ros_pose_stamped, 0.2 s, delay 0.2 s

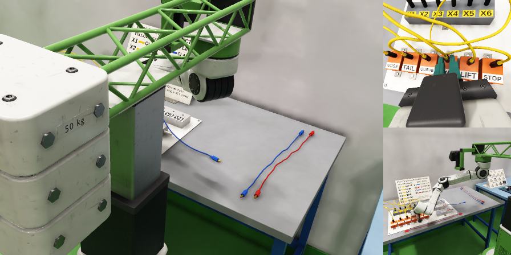R 467 646 915, 71 18 -68, 25 -97 0, 15. Base. Camera -712 -485 1813, 76 39 -53, 50 -86 8
pose: {position: {x: 0.4675, y: 0.6463, z: 0.9155}, orientation: {x: -0.910, y: -0.114, z: -0.395, w: 0.050}}
gripper: {position: 0.0146}
base: {forward: 0.0000, left: 0.0000, turn_left: 0.000}

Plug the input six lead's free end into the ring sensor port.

pose: {position: {x: 0.4675, y: 0.6464, z: 0.9090}, orientation: {x: -0.911, y: -0.114, z: -0.394, w: 0.049}}
gripper: {position: 0.0000}
base: {forward: 0.0001, left: -0.0002, turn_left: 0.000}
